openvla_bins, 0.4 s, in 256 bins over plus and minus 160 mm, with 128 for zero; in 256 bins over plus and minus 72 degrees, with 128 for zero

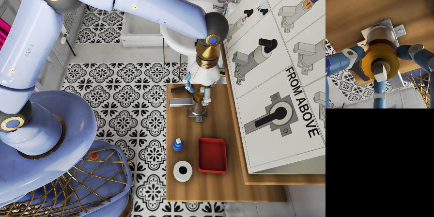R 130 -54 692, 7 51 86, -80 54 -25, 49, tips 0 -31 147, 29 17 147, -29 16 147. Camera 1486, -3 -50 -86

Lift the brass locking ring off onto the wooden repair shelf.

128 128 128 126 119 113 53 128 141 123 112 119 121 144 119 121
